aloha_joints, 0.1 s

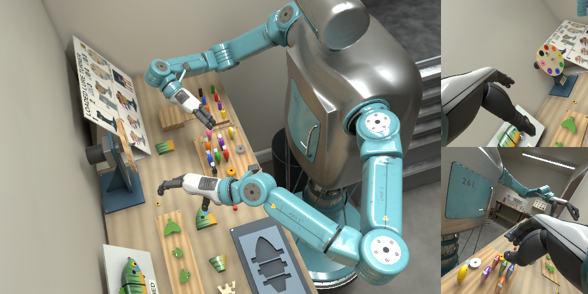R joints 50 29 -30 88 112 -101 -45, 392 -122 168, -44 30 -84, -13 91 39, 23, tips 15 28 124, 23 65 125, 6 66 125. L joints 82 67 -73 124 47 -39 44, 535 186 264, 45 -25 -86, -74 43 -51, 96, tips 15 12 123, 21 -106 124, 4 -106 125. Torso joints 333. Base. Camera 550 783 1182, -13 -61 -78, -95 29 -8
[1.437, 1.164, -1.272, 2.162, 0.813, -0.677, 0.774, 1.00, 0.015, 0.012, 0.123, 0.021, -0.106, 0.124, 0.004, -0.106, 0.125, 0.866, 0.508, -0.525, 1.538, 1.948, -1.766, -0.793, 0.24, 0.015, 0.028, 0.124, 0.023, 0.065, 0.125, 0.006, 0.066, 0.125, 0.333, 0.000, 0.000, 0.000]

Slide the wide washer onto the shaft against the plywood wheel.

[1.437, 1.165, -1.272, 2.162, 0.814, -0.676, 0.773, 1.00, 0.015, 0.012, 0.123, 0.021, -0.106, 0.124, 0.004, -0.106, 0.125, 0.891, 0.528, -0.643, 1.704, 1.913, -1.765, -0.881, 0.24, 0.015, 0.028, 0.124, 0.023, 0.065, 0.125, 0.006, 0.066, 0.125, 0.333, 0.000, 0.000, 0.000]
